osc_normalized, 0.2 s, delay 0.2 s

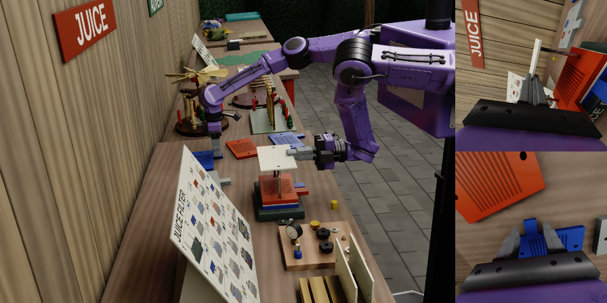R 625 -426 882, 0 0 -100, 11 99 0, 48. L 447 -35 1004, 99 -14 0, 0 0 -100, 3. Base. Camera 761 1123 1548, -10 -91 -40, -99 15 -8

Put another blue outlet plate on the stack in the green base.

[0.001, -0.004, -0.032, 0.000, 0.000, 0.000, -0.04, -0.002, -0.004, -0.069, 0.000, 0.000, 0.000, 1.00, 0.000, 0.000, 0.000]
